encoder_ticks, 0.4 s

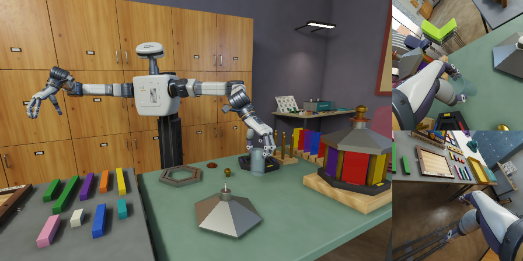R joints 94 57 -80 104 68 -76 47, 601 -270 283, 0 0 -100, 100 0 0, 96, tips 15 -12 123, 21 106 124, 4 106 125, -13 107 122, -28 104 102. L joints 51 86 -59 77 56 -60 62, 487 715 132, 0 1 -100, -51 -86 -1, 45, tips 15 -14 124, 24 -74 125, 6 -74 126, -10 -40 59, -21 -40 53. Torso joints 650. Base. Camera 1184 739 368, -91 -36 -21, -36 93 -4
3119,2701,1133,3227,2827,1178,2587,96,15,-12,123,21,106,124,4,106,125,-13,107,122,-28,104,102,2627,3022,1381,2929,2687,1361,2750,45,15,-14,124,24,-74,125,6,-74,126,-10,-40,59,-21,-40,53,650,0,0,2048

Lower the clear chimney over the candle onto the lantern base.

3120,2701,1133,3228,2827,1177,2588,96,15,-12,123,21,106,124,4,106,125,-13,107,122,-28,104,102,2652,3232,1298,3119,2778,1400,2778,30,15,-26,123,23,-68,124,6,-68,124,-10,-41,57,-21,-41,51,650,0,0,2048
